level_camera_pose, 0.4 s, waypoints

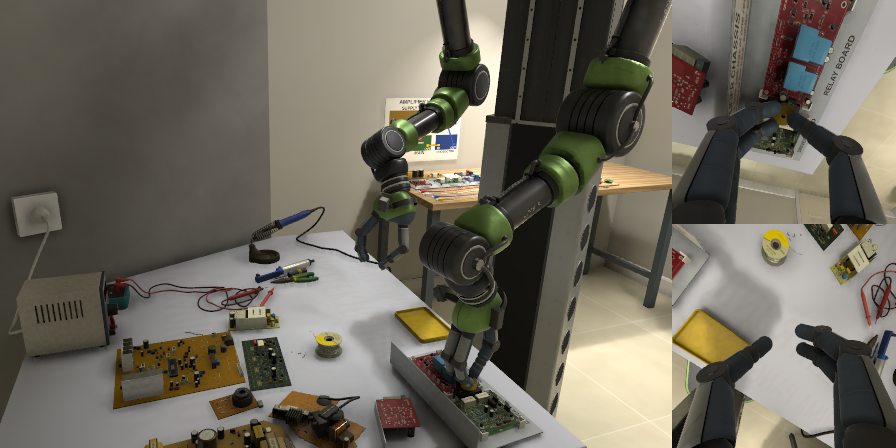R 90 408 1005, -34 91 -23, -88 -23 42, 25, tips 0 -22 145, 12 21 146, -12 21 147. L 227 485 714, -1 100 2, 83 0 56, 7, tips 0 12 144, 12 -12 146, -12 -13 146. Base. Camera 543, 1 31 95, 100 -2 0
R523602501466591477412477542025t500500500i500500500m500500500 L557621428499600502583500556007t500500500i500500500m500500500 B500500500

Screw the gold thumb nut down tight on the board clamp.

L557622428500600499535501594020t500507502i500494501m500495501
